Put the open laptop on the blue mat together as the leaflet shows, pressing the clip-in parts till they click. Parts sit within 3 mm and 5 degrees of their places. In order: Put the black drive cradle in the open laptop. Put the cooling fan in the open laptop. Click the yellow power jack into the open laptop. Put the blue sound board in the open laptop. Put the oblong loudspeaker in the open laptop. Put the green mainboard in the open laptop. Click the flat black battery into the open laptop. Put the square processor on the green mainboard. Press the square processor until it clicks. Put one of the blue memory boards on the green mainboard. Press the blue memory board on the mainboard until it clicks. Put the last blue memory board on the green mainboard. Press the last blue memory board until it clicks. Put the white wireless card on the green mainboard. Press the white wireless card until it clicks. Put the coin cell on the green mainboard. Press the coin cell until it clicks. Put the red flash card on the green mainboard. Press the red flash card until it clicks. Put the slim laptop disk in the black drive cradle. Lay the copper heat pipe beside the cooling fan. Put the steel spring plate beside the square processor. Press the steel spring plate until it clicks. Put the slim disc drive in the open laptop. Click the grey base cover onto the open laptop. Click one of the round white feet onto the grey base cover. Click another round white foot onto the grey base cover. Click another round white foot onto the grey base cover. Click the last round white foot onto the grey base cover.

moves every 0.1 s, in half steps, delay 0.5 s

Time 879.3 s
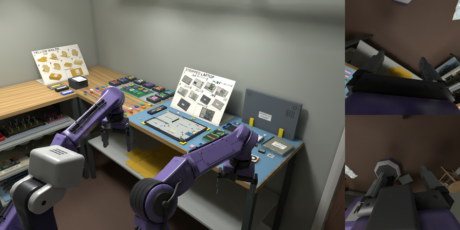C527 R559661426500600500597500474094e495615372 L451653483500600500404500526094e410634420

hold
R500498500 L500498500
R500492500e500492500 L500492500e500492500
R500482500e500482500 L500482500e500480500
R500470500e500470500 L500470500e499468498
R499462498e500460500 L499460498e500460500
R499452498e500454500 L500452500e501458502
R500444500e502450499 L500444500e507462508
R500438500e503448498 L500438500e513470511
R500442500e503448498 L500442500e511466507
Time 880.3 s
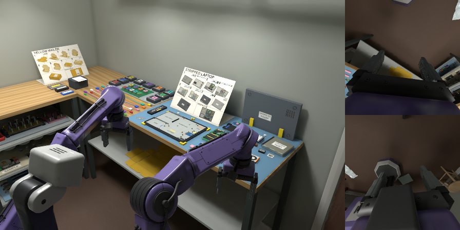C527 R559660426500600500597500474094e495613372 L451652483500600500404500526094e410633420

R500444500e502448499 L500444500e507462505
R500448500e500448500 L500448500e504454502
R500448500e500448500 L500448500e500450500
R500448500e500448500 L500448500e500448500
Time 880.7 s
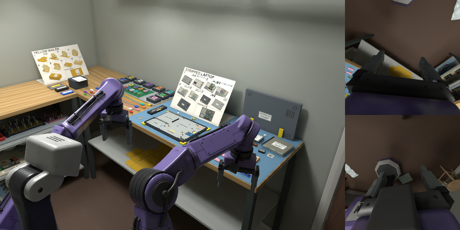C527 R559652426500600500597500474094e495606372 L451643483500600500404500526094e410626420

R500448500e500448500 L500446500e500448500
R500446500e500448500 L500446500e500448500
R499448498e500448500 L500448500e499444498
R499448498e500448500 L500448500e500448500
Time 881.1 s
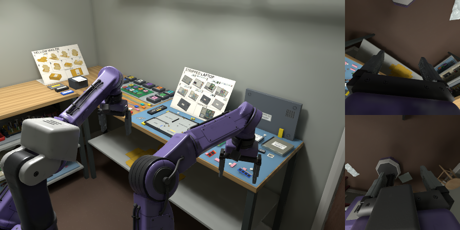C527 R559642426500600500597500474094e496596371 L451633483500600500404500526094e412619421

R500450500e500448500 L500450500e497446499
R500448500e500448500 L500448500e500450500
R500446500e500448500 L500446500e500450500
R500448500e500448500 L500448500e499446498
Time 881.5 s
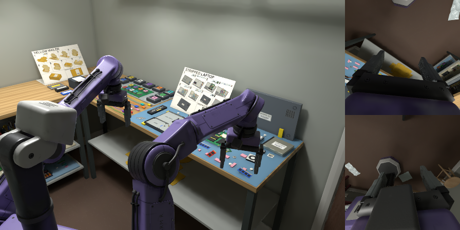C527 R559632426500600500597500474094e496587371 L451623483500600500404500526094e412610422

R500448500e500448500 L500448500e500448500
R500450500e500448500 L500448500e499446498
R500448500e500448500 L500448500e500448500
R500450500e500450500 L500450500e499448498
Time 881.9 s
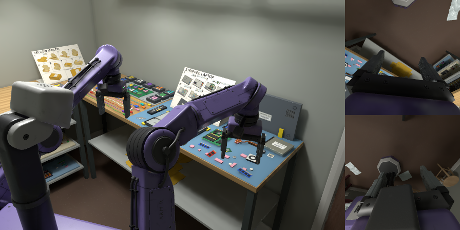C527 R559622426500600500597500474094e496575371 L451613483500600500404500526094e411598421

R500450500e500450500 L500450500e499448498
R499450498e500450500 L500448500e500450500
R499448498e500448500 L500448500e500448500
R500448500e500448500 L500448500e500448500
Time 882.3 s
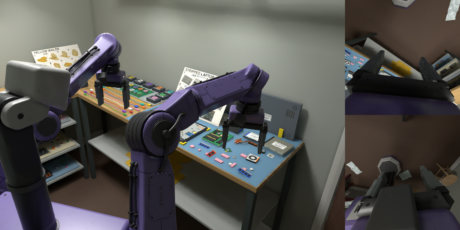C527 R559612426500600500597500474094e496566371 L451604483500600500404500526094e411588421

R498446501e500448500 L500448500e500448500
R498448501e500448500 L500448500e500448500
R500452500e498450501 L500452500e495442496
R500460500e497452502 L500460500e488430491
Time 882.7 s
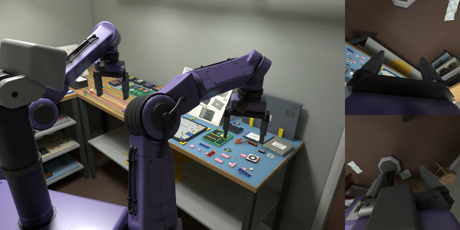C527 R559603426500600500597500474094e496557371 L451595483500600500404500526094e411579421

R500470500e497460502 L500468500e487438489
R500478500e497472502 L498478501e492458493
hold
R500496500
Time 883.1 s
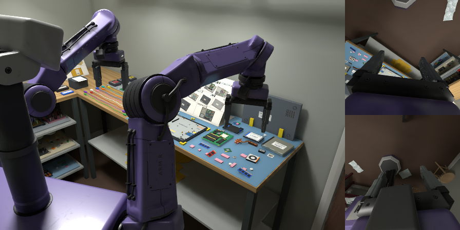C527 R559594426500600500597500474094e496547371 L451585483500600500404500526094e411570421

L500498500
hold
hold
hold
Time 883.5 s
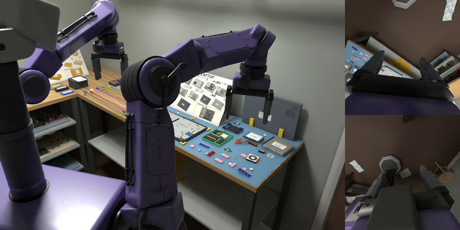C527 R559589426500600500597500474094e495542372 L451580483500600500404500526094e410562420

L499500498
L498506501499502503500
L495514503499504505500
L491528505497508511500
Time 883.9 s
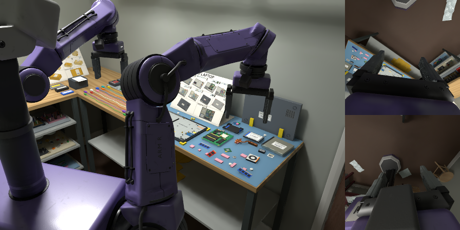C527 R559589426500600500597500474094e495542372 L451580483500600500404500526094e410561420

L488540507497512515500
L483552507495516519500e497506506
L479562507495520524500e494506510
L475572509493526527500e492512514
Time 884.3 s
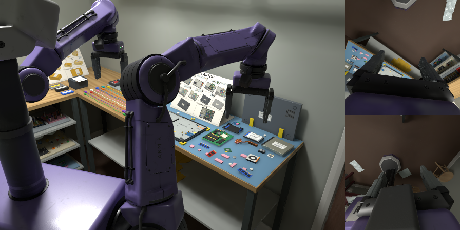C527 R559589426500600500597500474094e495542372 L451580483500600500404500527094e410561420

L468584512490530531500e493514516
L455594514486534531500e482516522
L437610515480536530500e467520531
L417628515475536526500e443526542
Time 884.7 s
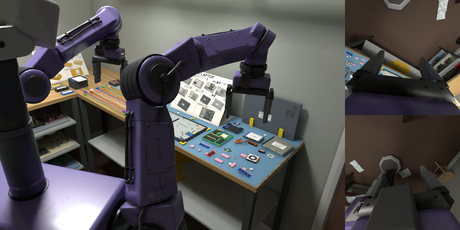C527 R559589426500600500597500474094e495542372 L449587484491600498406492533094e410562420

L397644513471536519500e417534552
L387654507468538513500e395544553
L387654496471542505500e382550551
L394648484475546500500e375558544
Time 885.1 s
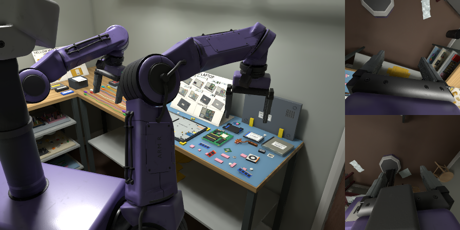C527 R559589426500600500597500474094e495542372 L442603487471595495418477552094e407565425

L403636475480544493500e367562530
L409620466483534487500e365568517
L409606458485518478500e360568501
L407594450488502475500e358568485
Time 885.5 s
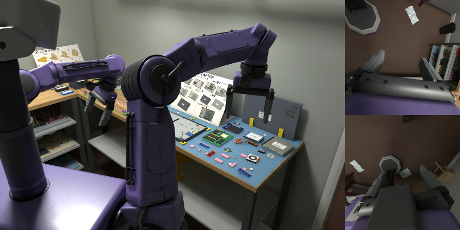C527 R559589426500600500597500474094e495542372 L427626489459590488432479571094e395570432

L405586443490492474500e359568468
L409576437491488473500e364566451
L414566434494486473500e372562437
L419556431498486476500e381556425
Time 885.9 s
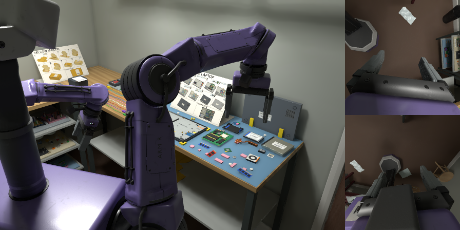C527 R559589426500600500597500474094e495542372 L409651485458589486453492588094e372581438

L424546431503486477500e390550413
L426538432507484480500e398546402
L430528434508484482500e408540396
L433522435510484485500e424532391
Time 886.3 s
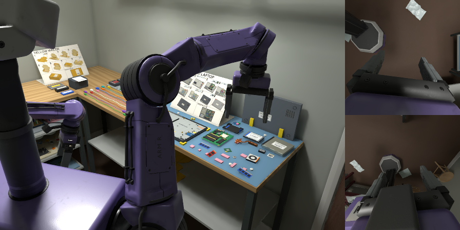C527 R559589426500600500597500474094e495542372 L392667475472594480452505588094e347593433

L439514438510484490500
L445508439511484491500
L450502445512486493500
Re500498500 L452500449513486495500e468504399
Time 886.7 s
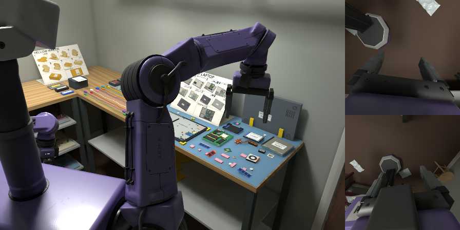C527 R559589426500600500597500474094e495542372 L377677462490597480445512583094e322604413

L457496453513488499500
L460494458512490500500
L468492465510492501500
L473492469508492502500e493494439
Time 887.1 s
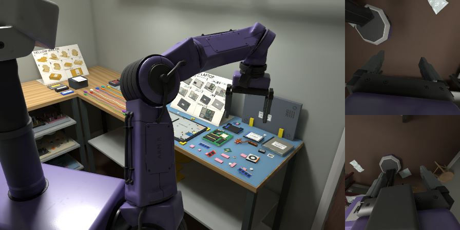C527 R559589426500600500597500474094e495542372 L367679452498599485439511579094e314608399

L479494475508494502500e497492451
L484494479505494501500e499490462
L489496485
L492496491503498501500
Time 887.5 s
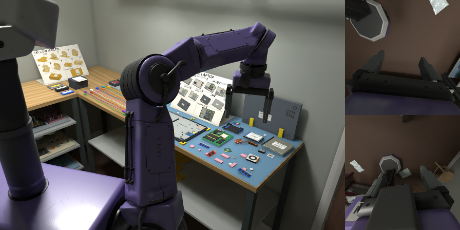C527 R559589426500600500597500474094e495542372 L359679443501600494433505574094e309608381

hold
L500500500
hold
hold
